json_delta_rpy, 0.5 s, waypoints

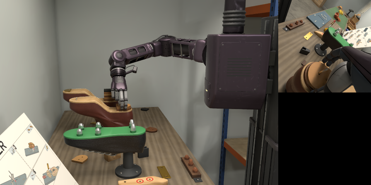R 432 -174 171, 0 0 -100, -27 96 0, 63, tips 13 1 104, 20 77 105, 6 77 105, -9 33 55, -18 33 50. Base. Camera 229 853 456, 13 -97 -22, -99 -13 -1

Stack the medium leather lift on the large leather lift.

{"arm": {"position": {"x": -3.9, "y": -6.0, "z": 70.3}, "rotation": {"roll": 0.1, "pitch": 0.0, "yaw": -1.6}, "thumb": {"thumb_x": 0.1, "thumb_y": -0.1, "thumb_z": 0.0}, "index": {"index_x": -0.1, "index_y": 0.3, "index_z": -0.1}, "middle": {"middle_x": 0.0, "middle_y": 1.0, "middle_z": 0.0}, "ring": {"ring_x": -0.1, "ring_y": 0.0, "ring_z": 0.3}, "little": {"little_x": 0.2, "little_y": 0.0, "little_z": 0.2}}, "base": {"forward": 0.0, "left": 0.2, "turn_left": 0.0}}
